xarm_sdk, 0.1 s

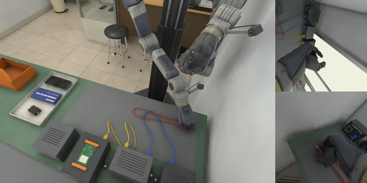R 377 233 1, -11 18 -98, 83 55 0, 8, tips 17 31 107, 18 63 108, 6 44 74, -10 40 66, -21 39 59. L 463 110 442, 78 -55 28, -40 -11 91, 8, tips 15 -30 124, 16 -64 125, 6 -44 74, -10 -41 66, -21 -40 59. Base. Camera 802 85 706, -59 -18 -78, -33 94 3
right.set_servo_cartesian([377.1, 233.3, 1.4, 179.8, -12.2, 123.5])
right.set_gripper_position(67)
right.move_thumb(17.4, 31.1, 106.7)
right.move_index(17.9, 63.3, 107.7)
right.move_middle(6.3, 44.0, 74.0)
right.move_ring(-9.6, 40.1, 65.9)
right.move_little(-21.4, 38.8, 59.1)
left.set_servo_cartesian([462.9, 109.8, 441.6, 72.8, -18.2, 60.2])
left.set_gripper_position(73)
left.move_thumb(14.6, -30.5, 124.1)
left.move_index(15.5, -63.7, 125.3)
left.move_middle(5.8, -43.7, 74.1)
left.move_ring(-10.3, -40.5, 66.4)
left.move_little(-21.3, -39.6, 59.1)
base.move(0.0, 0.0, 0.0)

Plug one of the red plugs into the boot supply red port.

right.set_servo_cartesian([377.1, 233.4, -3.3, 179.8, -12.2, 123.5])
right.set_gripper_position(68)
right.move_thumb(17.4, 30.6, 106.2)
right.move_index(17.6, 62.8, 107.8)
right.move_middle(6.3, 44.0, 74.2)
right.move_ring(-9.7, 40.1, 66.1)
right.move_little(-21.2, 38.8, 59.1)
left.set_servo_cartesian([462.9, 109.9, 441.8, 72.8, -18.2, 60.2])
left.move_thumb(14.7, -30.4, 124.1)
left.move_index(15.4, -63.3, 125.2)
left.move_middle(5.7, -43.8, 74.2)
left.move_ring(-10.3, -40.5, 66.5)
left.move_little(-21.0, -39.6, 59.1)
